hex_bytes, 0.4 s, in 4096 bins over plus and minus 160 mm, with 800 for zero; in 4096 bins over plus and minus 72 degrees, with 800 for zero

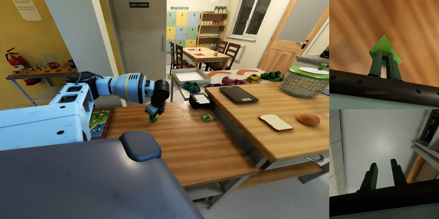R 427 273 -237, 0 100 0, -56 0 83, 30. L -70 423 473, -27 94 20, 59 0 81, 11. Base. Head 56 38. Camera 513, 0 61 79, 100 0 0

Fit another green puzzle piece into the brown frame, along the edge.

800800800800800800BAACB457F9BC800800800FF1800800800800800
